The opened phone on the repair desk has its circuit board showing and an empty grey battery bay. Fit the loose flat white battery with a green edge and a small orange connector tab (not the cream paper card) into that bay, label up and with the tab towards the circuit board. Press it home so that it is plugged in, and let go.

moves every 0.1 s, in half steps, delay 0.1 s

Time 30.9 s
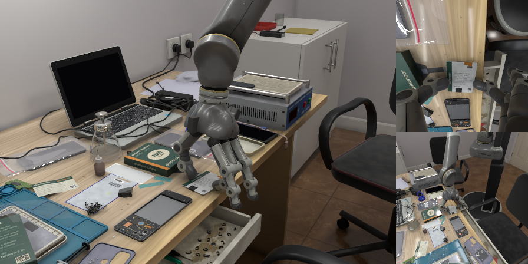C523 R499613445490599488574500433049t500462662i530604671m500534665r470606670e566466460

R500474500m500497498r500496503
R500476500
R500486500i500499500
Rt500503498
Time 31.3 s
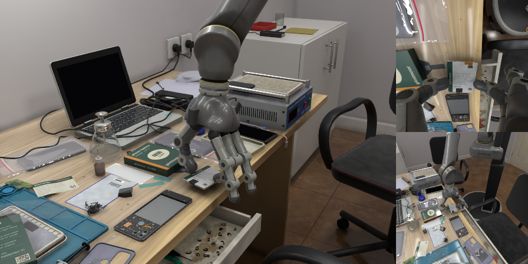C523 R499608445490599488574500433049t500462662i530601674m500534664r470601673e567463460

hold
hold
R500496500500506500500t500502499i500501499m500497499r500501499
R499492497500516500500i500503498m500498499r500503498e503492481
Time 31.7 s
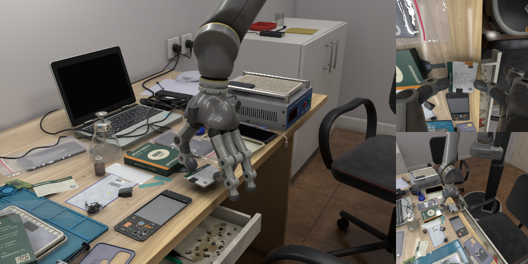C523 R499608445490599488574499433049t500462661i530600674m500535664r470600674e568463460

R495486493500526500500t500501500i500506497r500505497e504488468
R491484491500538500500i500507497m500499499r500506496
R488484489500550500500i500507497m500498499r500506496
R486486488500556500500t500501499i500505497r500506497
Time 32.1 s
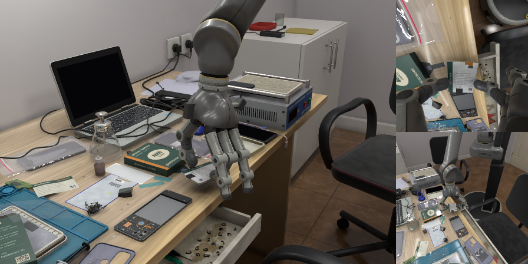C523 R498605444488599490559499419050t500462661i530605671m500535664r470604671e568460454

R485488485500560500500i500504497m500499499r500505497
R485492485500562500500i500503497r500504498
R485494485500560500500t500502497i500515488m500500497r500515489
R485494485500560500500t500504497m500498497e505512428
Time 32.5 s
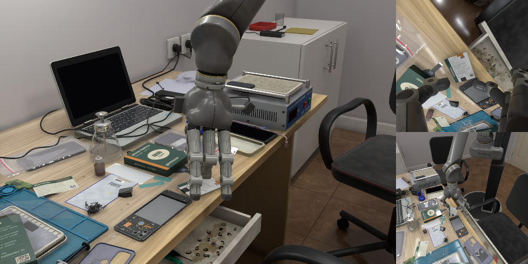C523 R494603441485599496517498401047t500463660i530610668m500533663r470611668e569459442

R485494485500560500500t500504498
R486496483500560500500m500496499
R486498488502560501500m500495500
R488498489502552501500t500507500m500495500
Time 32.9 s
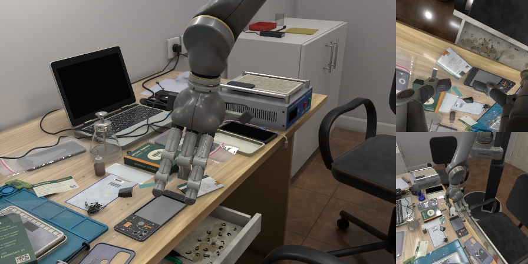C523 R491602438485599502470498405042t500466658i530624657m500531660r470622659e570463428

R495498493500528500500t500506500m500495500
Rm500495500
Rt500503500m500495500
Rt500502500m500495500
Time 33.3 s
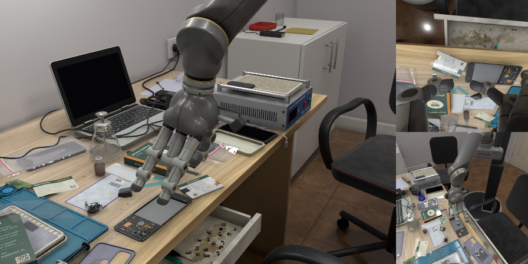C523 R489601437486599506447498415030t500472658i530624657m500525660r470622659e571466421

Rt500503500m500495500
R500500500500500500500t500503500m500495500
Rt500504500m500495500
Rt500504500m500495500
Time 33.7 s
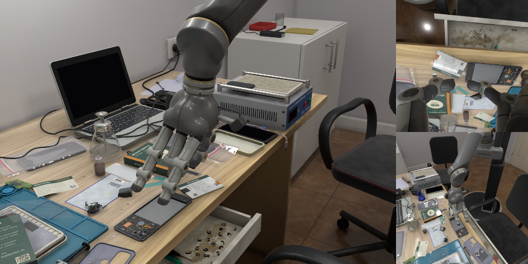C523 R489602437486599506447498415022t500474658i530624657m500520660r470622659e571466421

Rt500504500m500495500
Rt500504499m500495500
Rt500505499m500495500
Rm500495500
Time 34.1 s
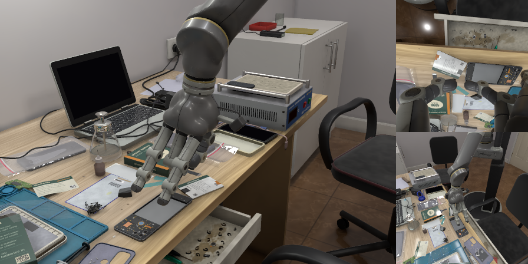C523 R489602437486599506447498415012t500478658i530624657m500514660r470622659e571466421

Rt500504500m500495500
Rt500504500m500495500
Rt500505500
Rt500499500m500507500
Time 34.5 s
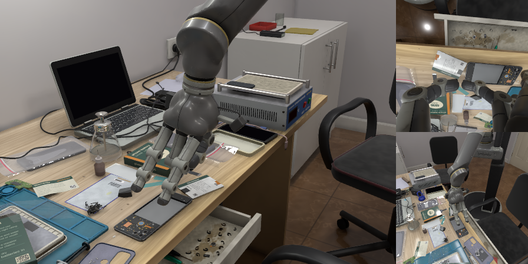C523 R489602437486599506447498415002t500482658i530624657m500508660r470622659e571466421

R502498501500498500500t500490500m500517500
R502498501500492500500t500481500m500525500
R503498504500486500500t500478505m500526507
R504498505501480498500t500483506
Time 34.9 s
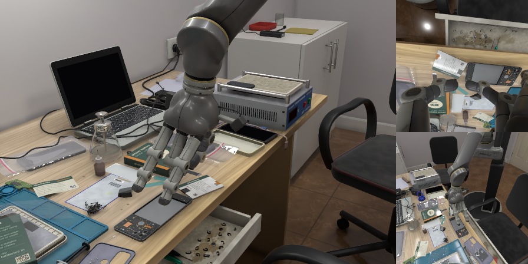C523 R489601437485599506450498413021t500477658i530624657m500521660r470622659e571465422

R506498506499474497500
R508500507499468497500
R507500508501466498500t500498501
R506500506500466500500
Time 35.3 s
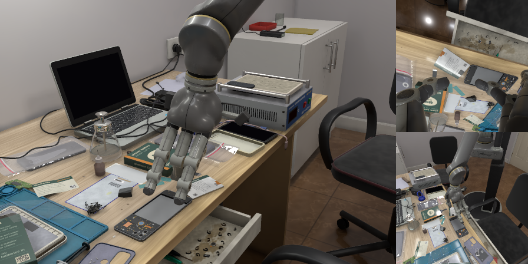C523 R491601438486599503468499405055t500460664i530624657m500539667r470622659e570463427

R506500506500466500500
R506500506501466498500t500499500
R506502506498466499500
R506502506498466499500e497496530
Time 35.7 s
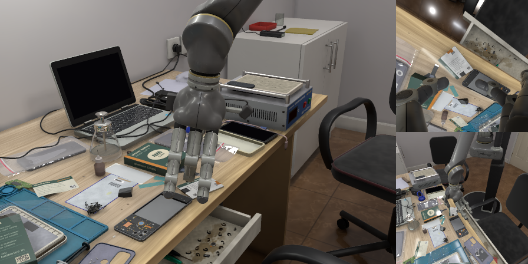C523 R492601439486599500495500400056t500460664i530624657m500539667r470622659e570461434

R505502507500466500500
R504502505500466500500
R506502506499466502500
R506502506499466502500
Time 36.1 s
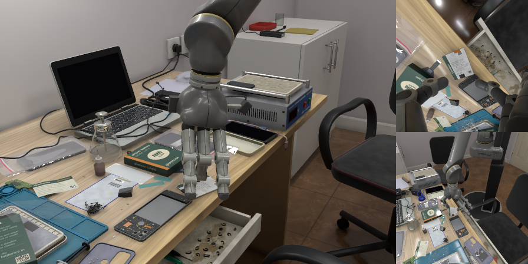C523 R493602440487599496522499402056t500459665i530624657m500539667r470623659e569460441

R506504506499466502500
R506506506499468502500
R508506507499472502500
R506506506499476502500
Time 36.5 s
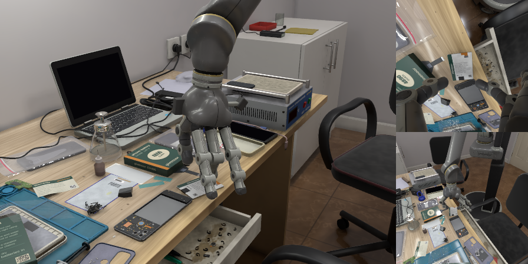C523 R494603441487599492547499412056t500459665i530624657m500539667r470623659e569460449

R505508503500484500500
R504510502500492500500
R502506501
hold
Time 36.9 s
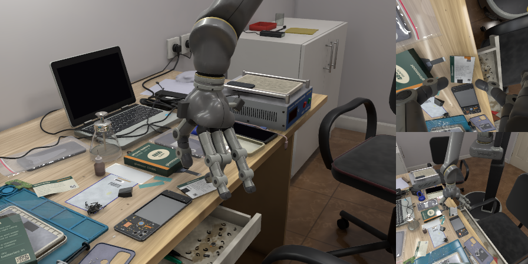C523 R495605442487599491558500419056t500459665i530624657m500539667r470623659e568461453

hold
R500510500
R500522500
R502534501500498500500
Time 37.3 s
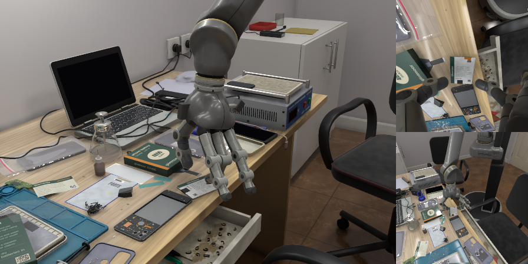C523 R495606442487599491558500419056t500459665i530624657m500539667r470623659e568462453

R503540499e486526492
R501534498e489522492
R498520499e494514499
R501518498500500500500e495512502
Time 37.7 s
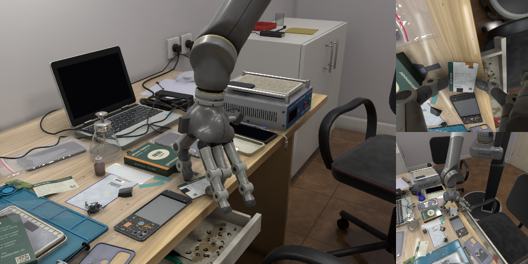C523 R495613442487599491559500419056t500460664i530624657m500539667r470623659e565466452

hold
Rt500498502
hold
hold
R502514496t500498503m500499502
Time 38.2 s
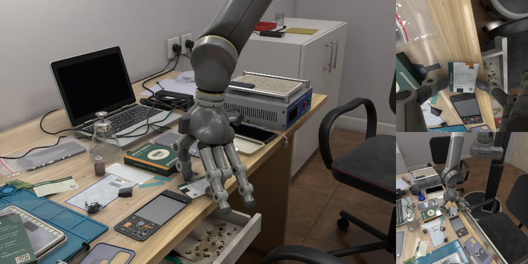C523 R495613443487599491559501419056t500460663i530624657m500540666r470623659e565467452

R502510496t500501500m500494495
Rt500505495
hold
Rm500502501
hold
